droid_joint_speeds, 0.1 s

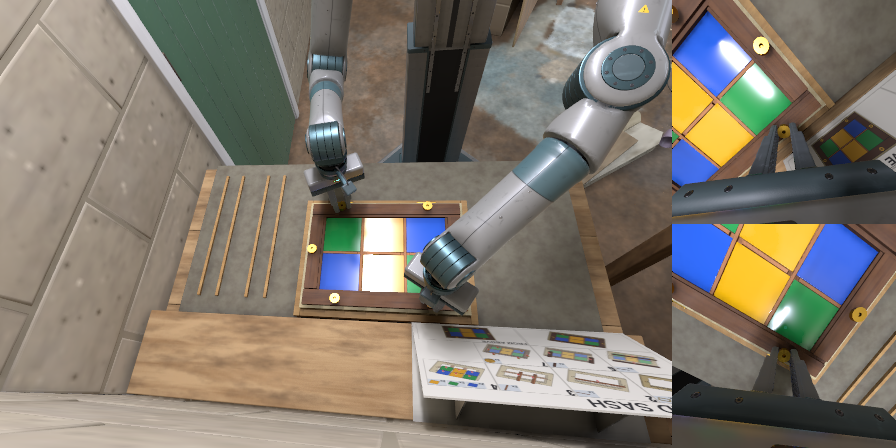R joints 0 13 -4 113 14 -112 166, 425 -292 75, 0 0 -100, 39 -92 0, 21. L joints 64 -8 -99 37 -103 67 -164, 673 -72 76, 0 0 -100, 56 83 0, 21. Torso joints 924. Base. Camera 880 -162 881, -44 -15 -89, -8 99 -13

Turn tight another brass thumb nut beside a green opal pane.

[0.06, 0.28, -0.28, -0.02, 0.28, 0.05, -0.67, 1.00, -0.01, 0.01, 0.04, 0.01, -0.05, 0.01, 1.03, 1.00, -0.001, 0.000, 0.000, 0.00]
